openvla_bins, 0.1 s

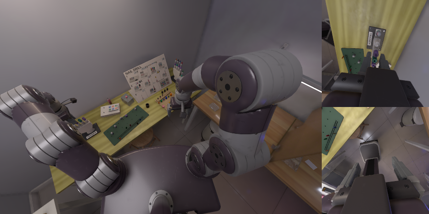R 97 32 646, 0 54 84, 99 -12 8, 94. L -566 88 753, 0 54 84, -62 -66 43, 26. Base. Camera 1676, 0 -54 -84

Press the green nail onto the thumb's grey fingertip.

128 128 128 128 128 128 255 135 126 125 128 127 127 71 128 128 128
